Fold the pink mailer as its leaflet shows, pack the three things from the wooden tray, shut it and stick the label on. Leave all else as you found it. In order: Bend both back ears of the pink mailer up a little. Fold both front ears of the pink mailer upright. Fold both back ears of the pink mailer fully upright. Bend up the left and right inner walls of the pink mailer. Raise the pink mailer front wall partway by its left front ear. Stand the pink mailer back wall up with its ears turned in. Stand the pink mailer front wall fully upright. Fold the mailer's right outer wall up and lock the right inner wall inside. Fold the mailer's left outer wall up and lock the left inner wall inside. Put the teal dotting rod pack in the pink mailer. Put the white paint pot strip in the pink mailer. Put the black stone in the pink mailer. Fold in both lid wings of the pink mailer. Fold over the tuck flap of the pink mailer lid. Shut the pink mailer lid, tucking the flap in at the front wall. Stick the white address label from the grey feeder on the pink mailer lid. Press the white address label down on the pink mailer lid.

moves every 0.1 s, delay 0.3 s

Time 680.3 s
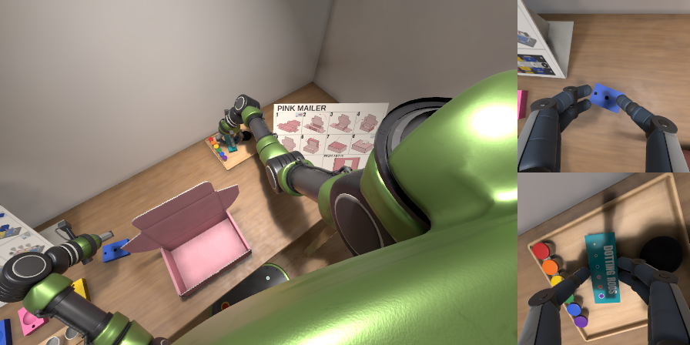C560 R467705410491599514595505530039t500472646i512527647m488528647e519635328 L373677290464588531580512558035t500527646i512475647m488475647e446655217

Rt500507498i500495499m500497499
Rm500497499
Rm500496499
Rt500505499
hold
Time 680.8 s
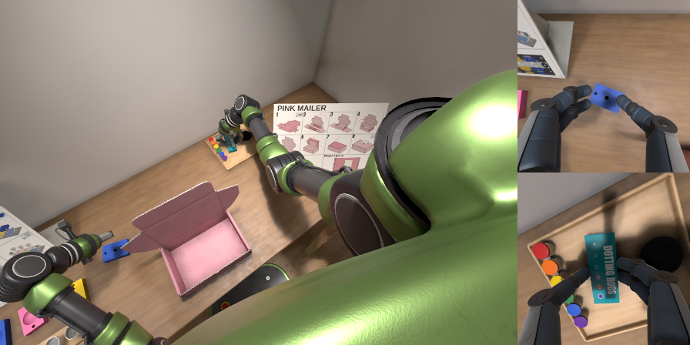C560 R467705410491599514595505530037t500472645i512526646m488526646e520635328 L373677290464588531580512558035t500527646i512475647m488475647e446655216

hold
R501498499
R501496499
R500492499
R500486499
R501468499t500503499i500497499
R503450495t500503500m500497500
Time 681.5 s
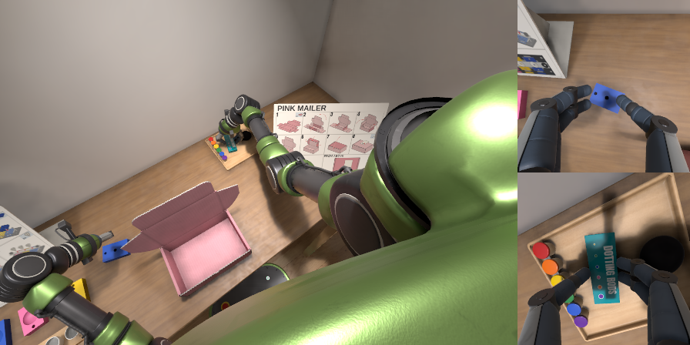C560 R467705410491599514595505530036t500473645i512526646m488526646e520635328 L373677290464588531580512558035t500527646i512475647m488475647e446655216

R511445482500499500500
R519452466500498499500
R528470451501497496500t500504499
R533483443501496494500t500505499i500496499m500496499
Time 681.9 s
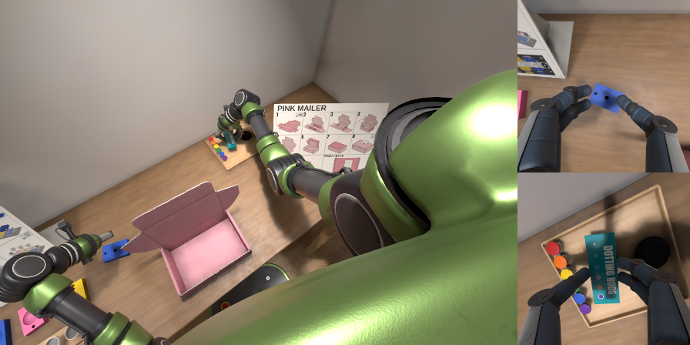C560 R467696410490599514595505530037t500473645i512526646m488526646e520636326 L373677290464588531580512558035t500527646i512475647m488475647e446655216

R536493438501496495500t500506499
R536496437500496497500
R537497437500496498500t500505499
R536497437
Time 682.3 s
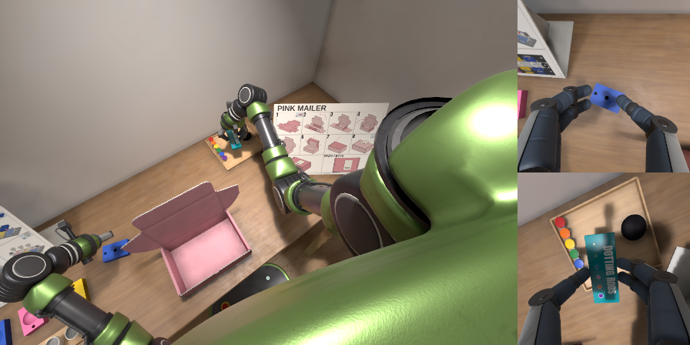C560 R475683396493599515595502533037t500472645i512526646m488526647e525645314 L373677290464588531580512558035t500527646i512475647m488475647e446655216

R537497437499497499500
R536497437499496499500
R536497437501496500500
R536497437502496500500
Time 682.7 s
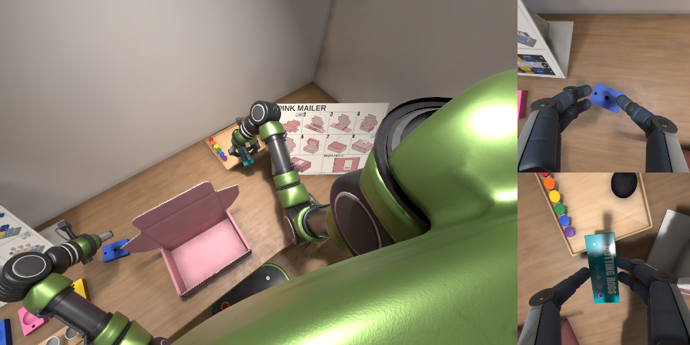C560 R487681375495599516593499537036t500473645i512526646m488526647e533652295 L373677290464588531580512558035t500527646i512475647m488475647e446655217

R536497436504497498500
R532497435505497495500
R521497433502497494500
R507497433497497497500
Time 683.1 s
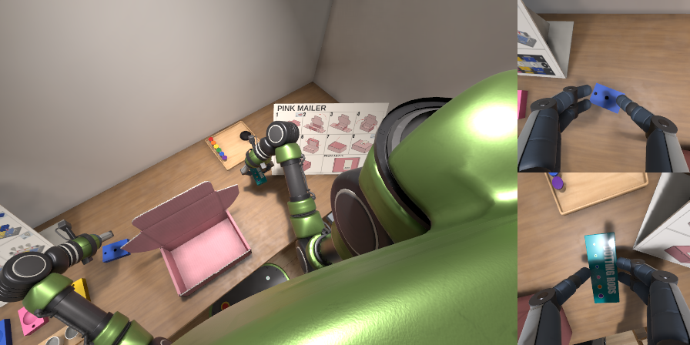C560 R499680354494598517591498541036t500473645i512526646m488526647e540655274 L373677290464588531580512558035t500527646i512475647m488475647e445655217

R490497435493497503500
R477498437492497509500
R466498440494496509500
R459499443496496506500
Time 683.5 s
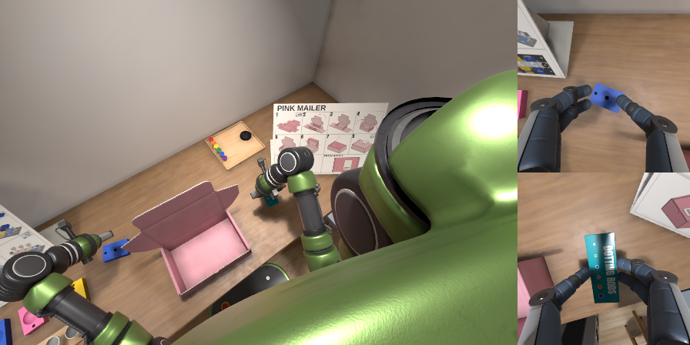C560 R507679332499598520590493544036t500473645i512526646m488526647e547652251 L372677290464588531580512558035t500527646i512475647m488475647e445655217

R452499450
R446501456499497501500
R441501461500497501500
R437502464500496502500
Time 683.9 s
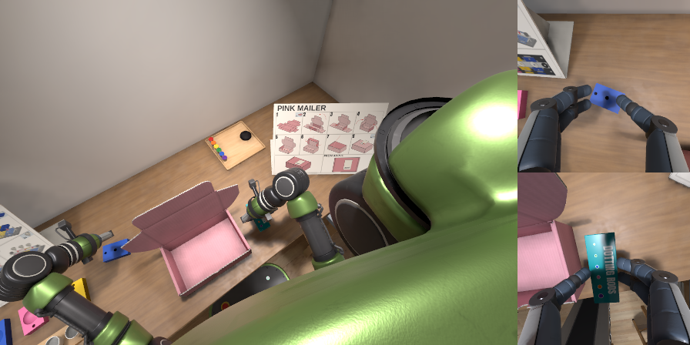C560 R497679311490599512588503547036t500473645i512526646m488526647e559647240 L372677290464588531580512558035t500527646i512475647m488475647e445655217

R436501465499497502500
R435501466499497502500 L500500499
R435502465501498502500
R437507466503498503500
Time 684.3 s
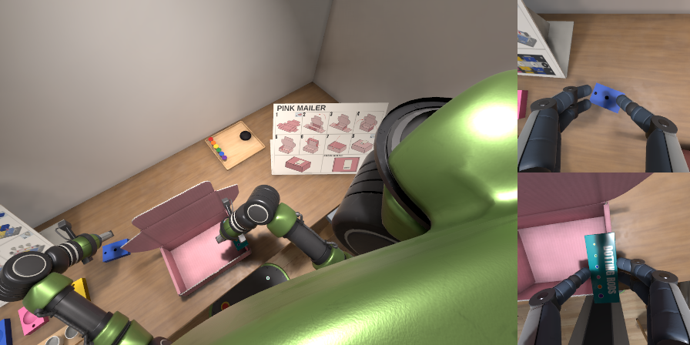C560 R478679297490599512586503551036t500473645i512526646m488526647e569649256 L372677290464588531580512558035t500527646i512475647m488475647e445655217

R446521470504499503500
R457538477
R474555486499500501500
R487561494496500499500
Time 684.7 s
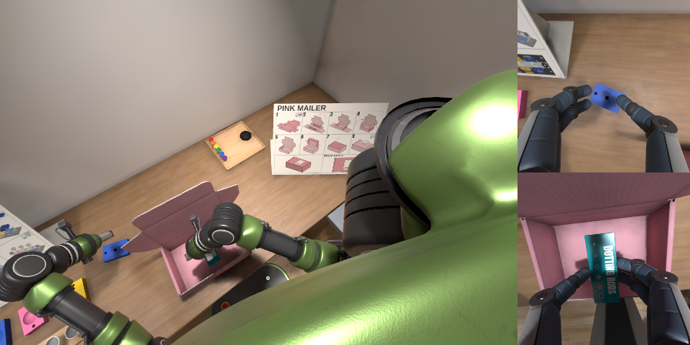C560 R456680286488598513585504553036t500473645i512526646m488526647e558654270 L372677290464588531580512558035t500527646i512475647m488475647e445655217

R496550499
R499532501497500500500
R500516500
R501508499t500503499i500497499m500497499
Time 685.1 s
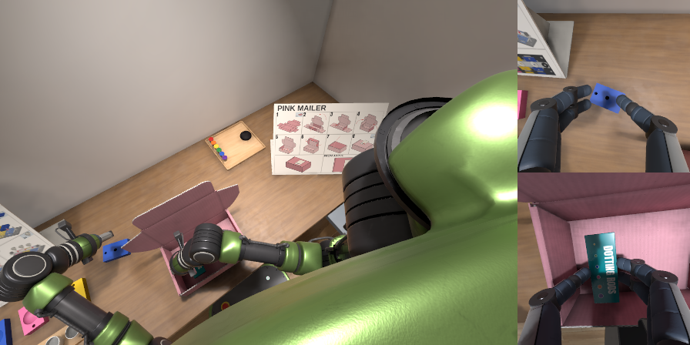C560 R445696280487598513584504554036t500473645i512526646m488526647e552655273 L373677290464588531580512558035t500527646i512475647m488475647e446655217

R501504499i500497500
hold
hold
hold
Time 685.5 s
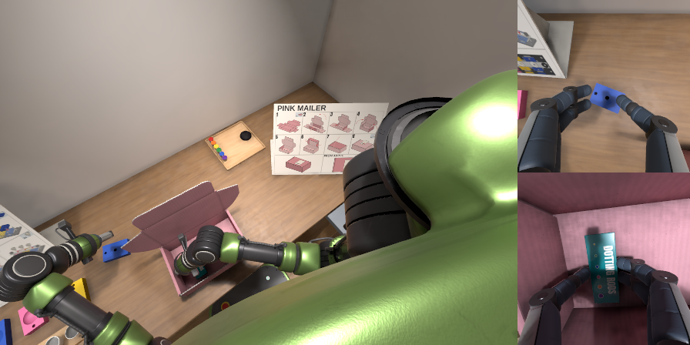C560 R445705280488599510584505553036t500473645i512526646m488526647e552655272 L373677290464588531580512558035t500527646i512475647m488475647e445655217

Rt500502500i500499500m500499500
Rt500501500i500500499m500500501
Rt500498500i500502500m500502500
Rt500497500i500503500m500503500
Rt500496500i500504500m500504500
Rt500495500i500506500m500506500
Rt500495500m500507500
Rm500507500
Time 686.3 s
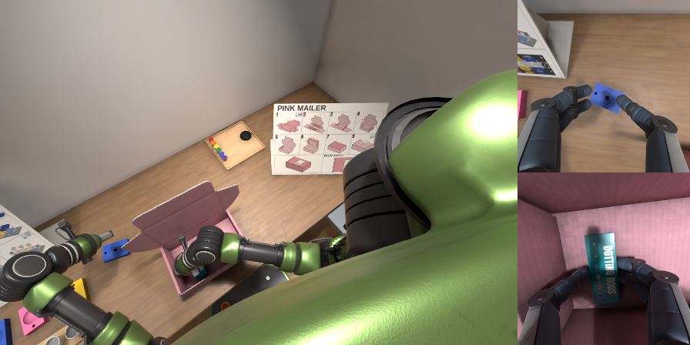C560 R445705280487599510584505553040t500471645i512527646m488527647e552655272 L372677290464588531580512558035t500527646i512475647m488475647e445655217

Rt500497500m500506500
Rt500497500
R501488500502500501500t500498500
R501466499504500502500
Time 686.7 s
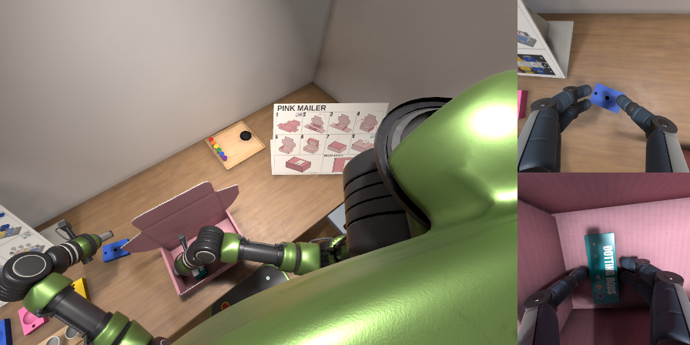C560 R445705280487599510584505553050t500466645i512532646m488532646e552655272 L372677290464588531580512558035t500527646i512475647m488475647e445655217

R505446501505500502500t500502500i500499500m500499500
R511437504t500506499i500496500m500495500
R524445511t500501500i500499500m500499500
R539461520t500504500i500497500m500496500
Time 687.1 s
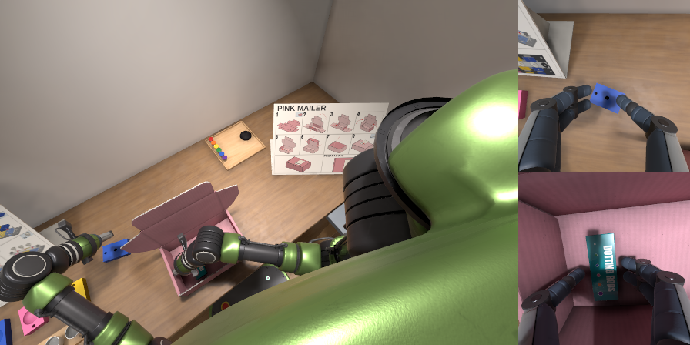C560 R445702280487598512584505554054t500464645i512533646m488536646e553654272 L373677290464588531580512558035t500527646i512475647m488475647e445655217

R552478526t500499500i500502500m500500501
R559489529t500499500
R561494531m500501500
R561496531
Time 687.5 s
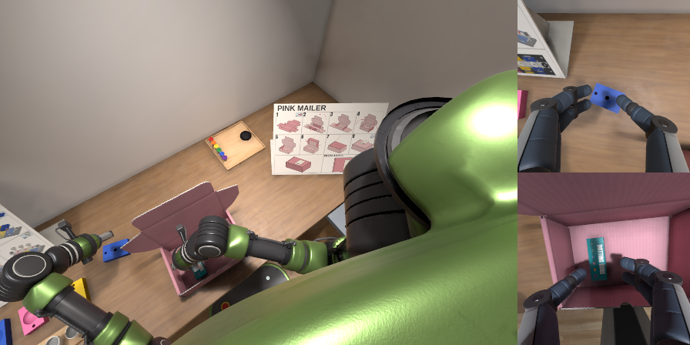C560 R451683283485598515584504554049t500467645i512531646m488533646e556654271 L373677290464588531580512558035t500527646i512475647m488475647e446655217

R560497532
R560498531500499499500
R558498534
R555498539
